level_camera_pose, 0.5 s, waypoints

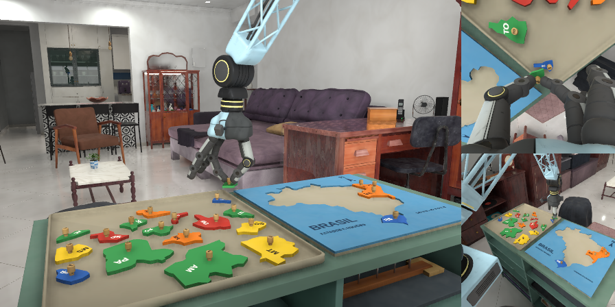R -6 245 960, -5 100 2, -93 -6 37, 6, tips 0 -16 175, 30 99 175, 0 13 177, -30 103 173. Base. Camera 326, 0 19 98, 100 1 0
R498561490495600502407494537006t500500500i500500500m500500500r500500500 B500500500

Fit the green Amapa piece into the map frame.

R534561507495600499402495479000t500509497m500485494r500506496
